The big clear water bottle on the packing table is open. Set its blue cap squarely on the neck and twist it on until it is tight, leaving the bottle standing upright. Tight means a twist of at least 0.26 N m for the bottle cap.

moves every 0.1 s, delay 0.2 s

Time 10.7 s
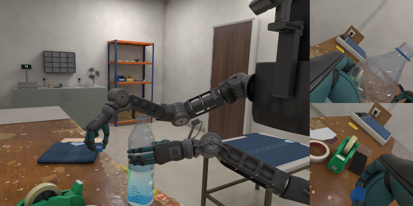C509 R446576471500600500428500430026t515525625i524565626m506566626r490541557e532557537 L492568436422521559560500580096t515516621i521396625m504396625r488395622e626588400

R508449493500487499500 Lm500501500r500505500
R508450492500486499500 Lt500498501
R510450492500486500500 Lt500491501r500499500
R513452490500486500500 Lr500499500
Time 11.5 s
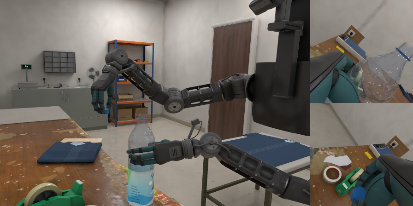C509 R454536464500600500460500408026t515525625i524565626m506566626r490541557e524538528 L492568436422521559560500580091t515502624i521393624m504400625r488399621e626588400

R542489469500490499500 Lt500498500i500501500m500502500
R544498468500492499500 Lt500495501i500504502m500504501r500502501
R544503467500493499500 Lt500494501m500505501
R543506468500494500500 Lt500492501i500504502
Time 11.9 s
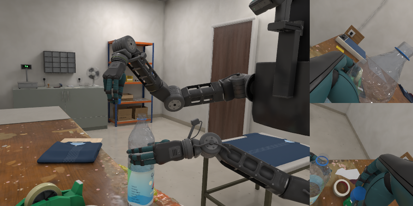C509 R469527454499600500475500403026t515525625i524565626m506566625r490541557e524536522 L492568436422521559560500580088t516499624i521393624m504399625r488399621e626588400

R540507471500494500500e504512491 Lm500505500
R533505476500495500500e503508493 Lr500501500
R523504483500497499500 Lm500503500
R513502490 Lt500491500r500499500
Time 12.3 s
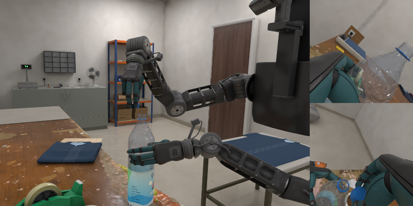C509 R486529441499600500484500401026t515525625i524565626m506566626r490541557e525542518 L492568436422521559560500580086t515500625i521395625m504401625r488400622e626588400

hold
hold
hold
hold
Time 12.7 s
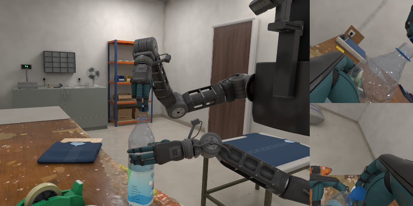C509 R492530436500600501487500401026t515525625i524565626m506566626r490541557e526543516 L492568436422521559560500580086t515500624i521396625m504402625r488399622e626588400

Rt500510498i500494498m500495498r500501500
R499501500t501516496i499491497m500492497
R498502500t501520495i499490497m500490496r500501499
R497504499
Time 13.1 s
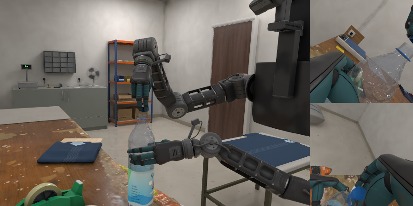C509 R492530436500600500487500401026t515525625i524565626m506566625r490542557e526543516 L492568436422521559560500580086t515500624i521396625m504402625r488399622e626588400

R497504499r500501499
R498505499
R499504500500498500500
R500504500500490500500
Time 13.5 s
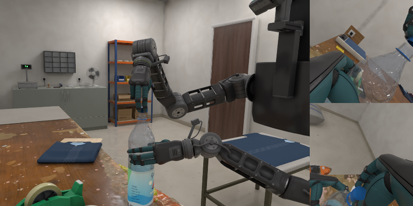C509 R491531436500600500487500401024t515526625i524564625m506566625r490543556e526543516 L492568436422521559560500580086t515500624i521396625m504402625r488399622e626588400

R500502500500482500500
R500501500500477500500
R501501500500476500500t503520494
R501502500500476500500e498488496
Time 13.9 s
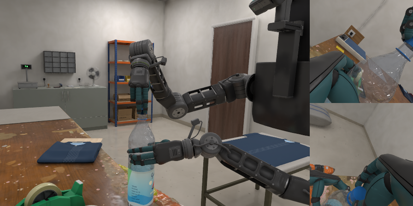C509 R491533436500600500499500400024t515525625i524564625m506566625r490543556e526543515 L492568436422521559560500580086t515500624i521396625m504402625r488399622e626588400

R501502500500476500500e497484500
R500501501500476500500e496480500
R500501501500478500500e496480498
R500503500500486500500e497485502
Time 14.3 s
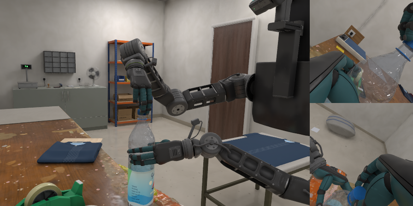C509 R491533436500600500532500405024t516526624i525564625m506566625r490543556e525538513 L492568436422521559560500580086t515500624i521396625m504402625r488399622e626588400

R500504500
R500506501
R500506501
R500506500 Lt501491501i499502500
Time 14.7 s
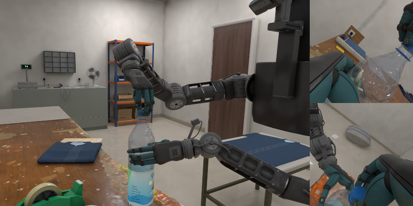C509 R491534436499600500551501414024t516526624i525564626m506566625r490543556e524532513 L492568436422521559560500580086t515500624i521396625m504402625r488399622e626588400

R500507500500500500500
R501509501
R501500500
R501500501
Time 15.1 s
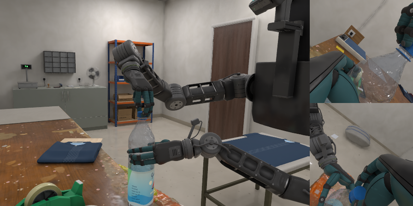C509 R491535436499600500551500414024t516526624i525564625m506566625r490543556e524533514 L492568436422521559560500580086t515500624i520396625m504402625r488399622e626588400

hold
hold
hold
Li501500500m500501500
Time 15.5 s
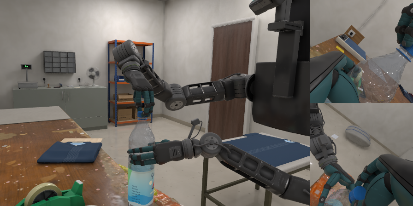C509 R491535436500600500551500414024t516526624i525564625m506566625r490543556e524533514 L492568436422521559560500580086t515501624i520397625m504403625r488399622e626588400

R500501500500501500500
R500501501500511500500
R500501501500524500500
R501501501501539500500
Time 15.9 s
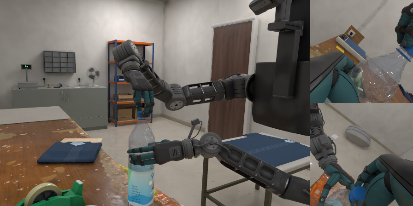C509 R491535436500600500551500414024t516526624i525564625m506566625r490543556e524533514 L492568436422521559560500580086t515500624i521396625m504402625r488399622e626588400

R501501500501550500500
R501501500500557500500
R500501500500558500500
R500501500500558500500
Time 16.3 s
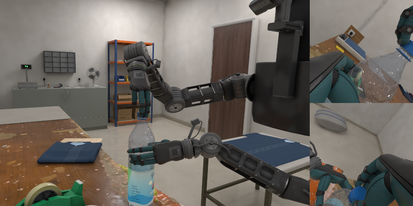C509 R491535436499600501506501400024t515526624i525564625m506566625r490543556e524538522 L492568436422521559560500580086t515500624i521396625m504402625r488399622e626588400

R500501500500558500500
R501501500500559500500
R501501500501558500500
R501501499501552500500e497482475 Lt501490501i499501500m500502500
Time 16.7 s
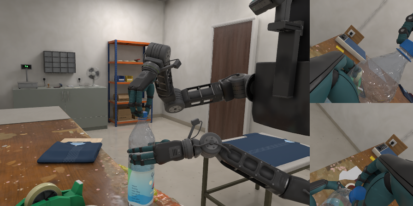C509 R491535436500600500433500426024t515526624i525564625m507566625r490543556e524539526 L492568436422521559560500580086t515500624i521396625m504402625r488399622e626588400

R501501499501545500500t503519495i498490497e496473481
R501501500501541500500e495458487
R502502499501539500500e496440491 Le500500500
R502502499501539500500e501427491
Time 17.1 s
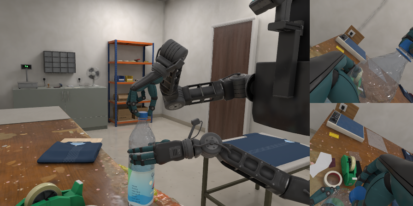C509 R491536436500600500401500489024t515526624i525564625m507566625r490543556e523533518 L492568436422521559560500580087t515501624i521396625m504402625r488399622e626588400

R501502501501540499500e507430485
R500502502501539499500e512442478
R501502501501535499500e514454475
R501501500500523499500e511472482
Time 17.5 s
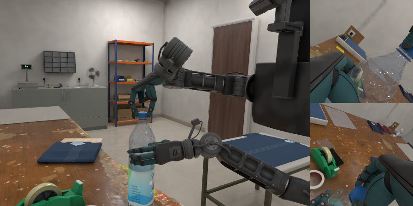C509 R491536436500600500409500542024t515526624i525564625m507566625r490543556e523508513 L492568436422521559560500580086t515501624i521397625m504403625r488399622e626588400

R502501500500510499500
hold
hold
hold
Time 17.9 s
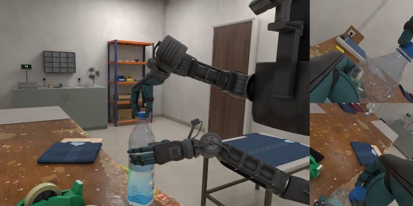C509 R491536436500600500429500570024t516526624i525564625m507566625r490543556e527495507 L492568436422521559560500580086t515501624i521397625m504403625r488399622e626588400

R500500500500500500500
hold
hold
hold
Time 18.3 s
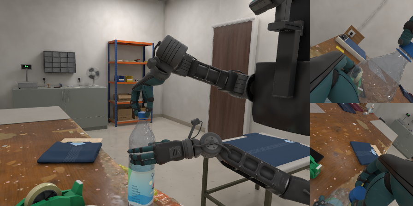C509 R491536436500600500429500570024t516526624i525564625m507566625r490543556e528495506 L492567436422521559560500580086t515501624i521397625m504403625r488399622e626588400

R500500500500500500500
hold
hold
hold
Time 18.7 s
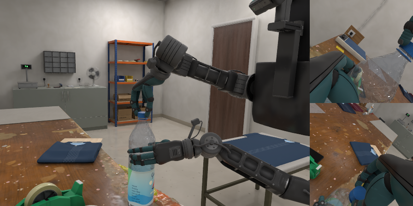C509 R491535436500600500429500570024t516526624i525564625m507566625r490543556e528495506 L492568436422521559560500580086t515501624i521397625m504403625r488399622e626588400

hold
R501501500500498500500t501511497i498494498m500495498 Lt501486501
R502502499500495500500t500501500i500499500m500499500e501494504 Lt502478500i500504501m500504500r500501500
R502501500500486499500t500498500i500502500m500502500e503484512 Lt502471499i500508502m500506500r500502500
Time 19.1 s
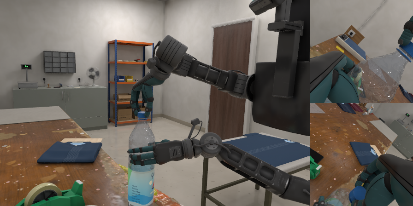C509 R491535436500600500429500570024t516526624i525564625m507566625r490543556e528495506 L492568436422521559560500580086t515501624i521397625m504403625r488399622e626588400

R501501500500476499500t500496500i500504500m500504500e503480521
R500502501500463499500t499492500i500510500m500509500r500499502 Li500509503m500507500r500502500
R500501500500454500500t499493500i499510499m500509500r500499505e497497543 Lr500502500
R501500500500448500500t499496500m500505500r500499505
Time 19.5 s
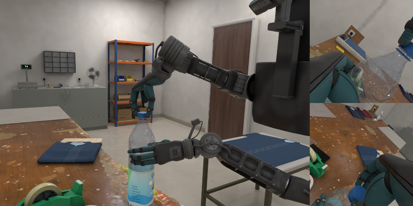C509 R491536436500600500417500556029t517524624i525568626m507568625r490543556e528490511 L492568436422521559560500580084t516498625i521397625m504403625r488401622e626588400

R501499500499447500500i499502500r500499505
R500500501499447499500t499501500i500499500r500499505 Lt501476499m500509500r500503500
R499500501499447499500r500498504
R499500500499447500500r500499503
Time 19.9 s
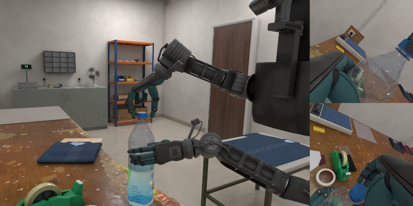C509 R491536436500600501400500492044t516517624i524577625m507576625r490542561e527491528 L492568436422521559560500580082t516497625i521398625m504402625r488401622e626588400

R499500500499447500500
R499500501499449500500e499518516
R499500501499450499500 Lt500475499r500504501
R499500500499451499500
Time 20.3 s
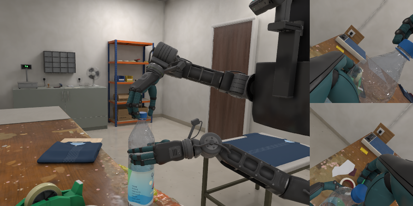C509 R492536436500600501431501428042t515518624i524576625m507576625r490540566e526500541 L492568436422521559560500580082t516497625i521398625m504402625r488401622e626588400

R499501499499450499500
R499500499499454500500
R499501500500461500500e495506475
R500500500500475500500
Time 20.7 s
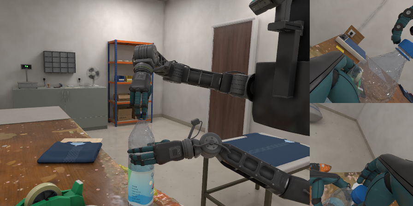C509 R491536436500600501493501400042t515518624i524576625m507576625r490540566e524507540 L492568436422521559560500580082t516497625i521398625m504402625r487401622e626588400

R500500500500489500500
hold
hold
hold
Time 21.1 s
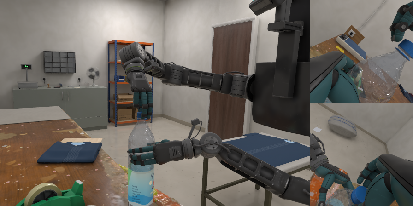C509 R491536436500600500530500405042t515518624i524576625m507576625r490540566e523509533 L492568436422521559560500580082t516497625i521398625m504402625r487401622e626588400

Rt500505500i500496500m500495500
hold
Rt500505500i500496500m500495500
Rt500504500i500496500m500495500
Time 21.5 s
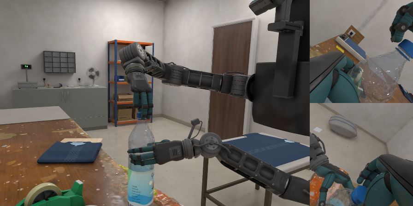C509 R491537436500600500530500405041t515519625i524575625m507575625r490540566e523509533 L492568436422521559560500580082t516497625i521398625m504402625r487401622e626588400

Rt500504500i500496500m500495500
Rt500504500i500496500m500495500
Rt500500499i500496501m500501500
Ri500496501
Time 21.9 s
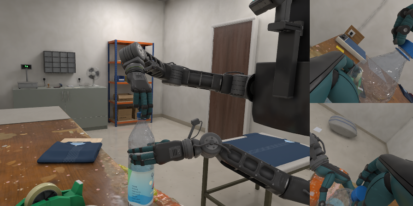C509 R491537436500600500530500405030t515524625i524570625m507569625r490540566e523509533 L492568436422521559560500580082t516497625i521398625m504402625r487401622e626588400

Ri500495500 Lt499475499i500507502
Rt500499500i500493499
Rt501507499i499495498m500495498
Rt501516496i498492497m499492497r500500497
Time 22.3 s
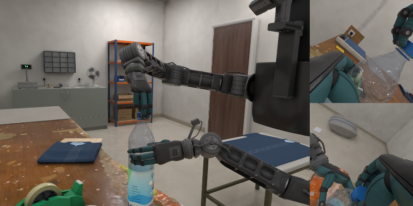C509 R491537436500600500530500405029t515524624i524566626m507570626r490540566e523509533 L492568436422521559560500580082t516497625i521398625m504402625r487401622e626588400

R500500500500502500500t501518496m499492498
R500500500500511500500t501519495i498491497m499492498r500500497
R499499500500522500500t502521494i498489497m500490497r500500497
R499499501500532500500t503523493i498487496m500488496
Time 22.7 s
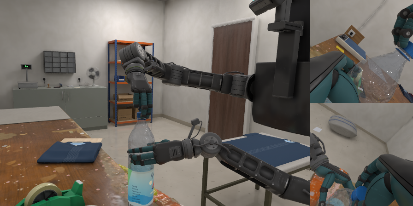C509 R491537436500600500529500404025t515526624i524564625m506568624r490540564e523509533 L492568436422521559560500580082t515497625i521397625m504403625r487402622e626588400

R500500501500538500500r500500497
R500500500500541501500t503526491i498485495m499486495r500501497e506485517
R500500500500542500500t504530489i498483494m499484494
R500500500500542500500t504533487i497482494m499483493r500501497
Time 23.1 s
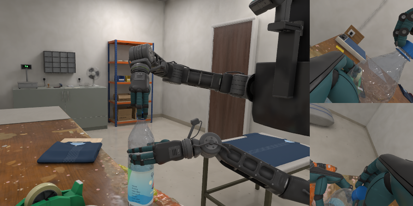C509 R491537436500600500491500400023t514527624i524563625m506568625r490540561e525507541 L492567436422521559560500580082t515497625i521397625m504403625r487401622e626588400

R500500500500542500500t504534486
R500500500500542500500m500483493r500501498e502482489
R500500500500542500500t505532487 Li500506501m500508500
R500500500500542500500t504525491i498486495m500487495r500501499
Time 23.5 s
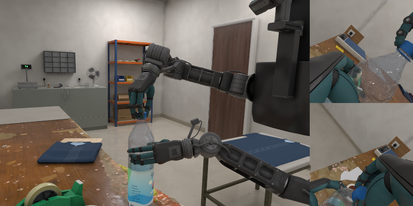C509 R491537436500600500438500422022t514528624i524562625m505568625r490542557e526500543 L492567437422521559560500580082t515498625i521398625m504403625r487402622e626588401

R500500500501542500500t504526491m500486495r500501499
R501500500501542500500t503523492i498487495m500487495e501485467
R501501500500542500500t504524491
R500501500500542500500t507528490i497486495m499484494
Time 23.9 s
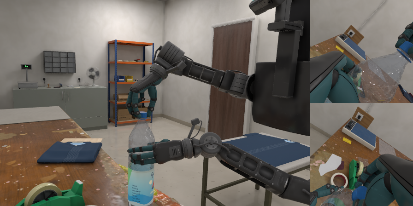C509 R491537436500600500405500468023t514527624i525562625m506568625r490543556e526495534 L492567437422521559560500580083t515499625i521398625m504404625r488402622e626588401

R500501500501542500500t510531488i497486495m498482493e503493461 Lt502473499i500504501m500505500r500501500
R500501500501542500500t513533487i496486495m498480492
R501501500501538500500t515533486e507492464
R500500500500490500500t517533486i497488495m497479491e499501509 L500500500500500500500
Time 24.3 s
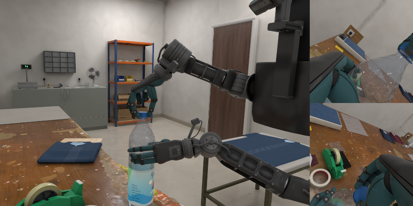C509 R491537436500600500403500525021t507528623i525559624m508569625r490543555e527491520 L492567437422521559561500579083t514500625i521399626m504404625r488403622e626588400

Rt520534486
Rt512534486i498487495m498476490 Lt504471499i499502501m499505500r500502500
hold
R502500498t496519491i498489496m500483493
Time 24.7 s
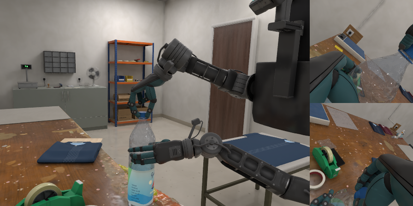C509 R491537436499600500405499531017t517530623i523558624m506568625r490543555e527490518 L492567437423521560562501579084t514500624i522399626m504404625r488402622e626588400

R500500500500500500500i498485494m498490496
Rt495514493i498484494 Lt506473499i499504501m499508500r499505501
Ri498482493m499492497
Rt496516492m500491496
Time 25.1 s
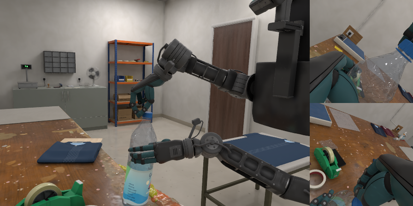C509 R490537436499600500405499531000t524550617i522556624m506554621r490543555e527490518 L493567437422521560561502579083t513499624i521398626m504403625r488401622e626588400

Ri495481492m500491496 Lt507473499
Rt497517492i491483493m500490496
Rt501512494
Ri494490496m500490495
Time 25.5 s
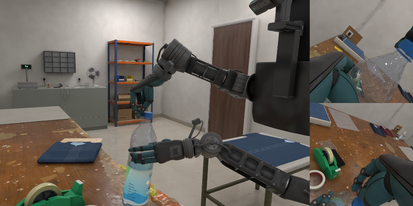C509 R490537436499600500405499531000t518555616i527550623m505551621r490543555e527490518 L493567437422521559561502579083t513499624i520399626m504403625r488401622e626588400

Rt501507496i495492497m500492496r500500501 Lt508473499
Rt499491503i498504501m501503500r500498504
Rt498470507i502519504m501518503r500498508
Rt498463507i501526503m501518503r500497509
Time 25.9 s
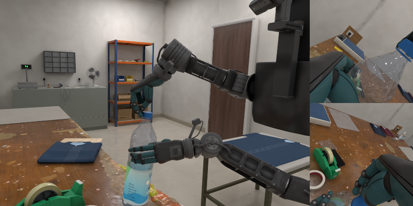C509 R490537436499600500405499531000t516557616i524547623m505551622r490543555e527490518 L493567437422521559561502579083t514499624i520399626m504403625r488401622e626588400

Rt497463507i502524503
Rt497467506i500515501m500512502
Rt496472504i499506500r500500501
Rt496475503m500505500
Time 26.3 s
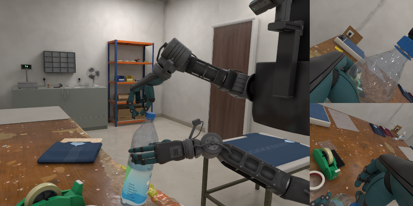C509 R490536436499600500405499531017t518538620i526570627m506568625r490540565e527490518 L493567437422521559561502579083t515499624i520398625m504403625r487401622e627588400

Rt495478502i499500499
Rt494482501
Rt493486501i499499499
Ri499500499
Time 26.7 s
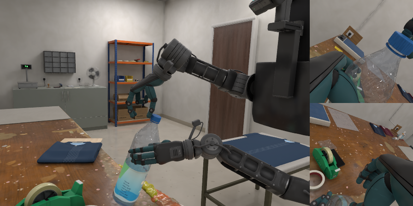C509 R490536436499600500405499532042t519519623i525576627m506575625r490540566e527490518 L493568437422520559561502579083t514498624i519398625m505403625r488401622e627588401

Rt492490500 Lt509474499i502505502m498508500r499505501
Rt491491500
Rt490491500
Rt490491500 Lt509473499m498507500r499503501
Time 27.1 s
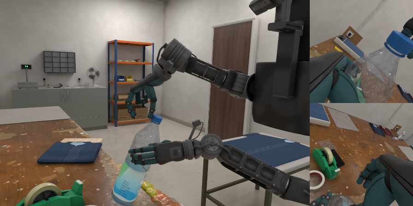C509 R490536436499600500405499532044t519516625i524575625m506575625r490540566e527490518 L493568437422520559561503579083t514498624i519397625m505403625r488400622e627588401

Rt491491500
L500500500500500500500
Rt492491499
L499499500
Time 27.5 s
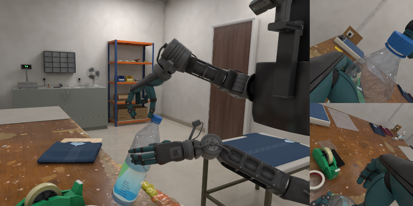C509 R490536436499600500405499532043t515517625i524575625m506575625r490540566e527490518 L493568437422520559561502579084t514499624i520396625m504403625r487401622e627588401

Rt495493499
Rt496493499
Lt505473499r500502500
Rt497493500
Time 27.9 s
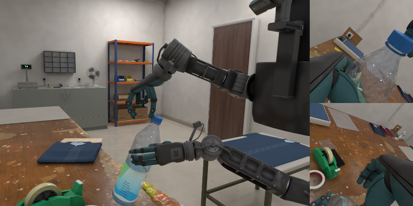C509 R490537436499600500405499532044t513517625i524575625m506575625r490540566e527490518 L493569437421520559560504580084t517499624i520396625m503403625r487401623e627589402

R502498500t497482499i500510500m500510500 Lt503484500i501504501m499504500r500501500
R502492499500498499500t498476498i500514500m500514500 Lt501497500i500501500m500501500r500501500
R504482500t498474497 Lt501502500i500499499m500498500r500498500
R507468502498496502500t498477497 Lt501504500i500497499m500496500r500496500
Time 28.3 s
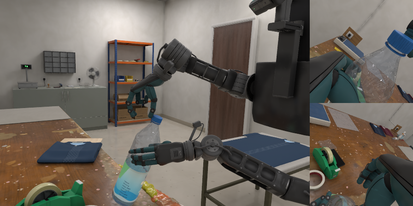C509 R490536436499600500405499532046t513516624i524577625m506577625r490540566e527490518 L493569437421520559560504580084t516499624i520396625m503403625r487401622e627589402

R511458505496494505500t498481497 Lt499508500i499492496m500492500r500491498
R517462511495490508500 Lt498521494i500477485m500482494r500480490
R521476517494488511500t502506501e505491538 Lt499524489i500475481m501481490r500479488
R524486519493487513500t503513503e506495543 Lt499519490i501485487m501487492r500487492
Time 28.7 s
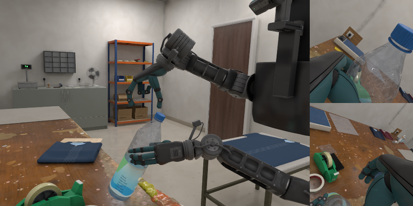C509 R492526437496600498404496528082t512492622i524589625m506589625r490540566e529487521 L493568437422520559560503580094t517505624i521394624m503398625r487396622e627588401

R525491519493488513500t503514502 L502499499t499508494i500498498m500493495
R524493518493488513500 L503497496501500499500i500507506
R523493518493488513500 L508495492501500498500m500498499
R522494517493488512500t500501500 L515494487
